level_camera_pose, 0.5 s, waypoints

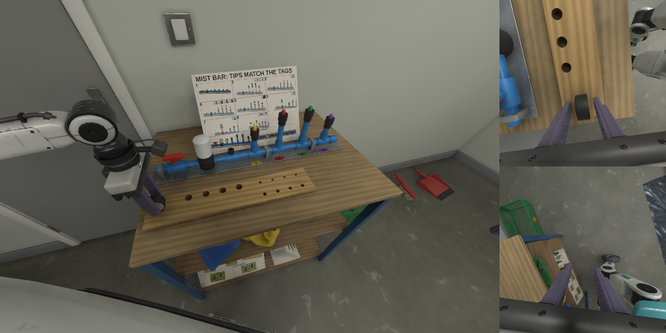R 425 278 90, 0 100 1, -27 1 -96, 45. L -266 413 252, 0 100 0, 26 0 -97, 45. Base. Head 11 46. Camera 471, 0 72 69, 100 0 0
R606570272500600501473501404045 L434603313500600500526500403045 B500500500 E500500

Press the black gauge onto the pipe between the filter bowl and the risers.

L433603313500600500526500403000
